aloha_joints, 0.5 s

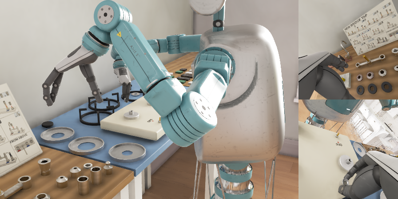R joints 86 45 -81 79 118 -83 -86, 495 -216 100, 1 0 -100, -44 90 0, 5, tips 15 33 124, 16 63 125, 7 44 65. L joints 13 81 42 115 79 -105 29, 389 488 342, 0 0 -100, -97 -25 0, 96, tips 15 12 123, 21 -106 124, 4 -106 125. Torso joints 263. Base. Camera -2 1256 628, 24 -91 -33, -97 -25 -2
[0.226, 1.412, 0.742, 2.015, 1.376, -1.825, 0.512, 1.00, 0.015, 0.012, 0.123, 0.021, -0.106, 0.124, 0.004, -0.106, 0.125, 1.499, 0.788, -1.415, 1.384, 2.054, -1.452, -1.495, 0.05, 0.015, 0.033, 0.124, 0.016, 0.063, 0.125, 0.007, 0.044, 0.065, 0.263, 0.000, 0.000, 0.000]

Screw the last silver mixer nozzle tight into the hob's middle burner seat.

[0.226, 1.413, 0.742, 2.015, 1.377, -1.825, 0.512, 1.00, 0.015, 0.012, 0.123, 0.021, -0.106, 0.124, 0.004, -0.106, 0.125, 1.525, 0.845, -1.472, 1.512, 1.997, -1.828, -2.055, 0.00, 0.016, 0.040, 0.123, 0.016, 0.056, 0.123, 0.007, 0.044, 0.065, 0.263, 0.000, 0.000, 0.000]
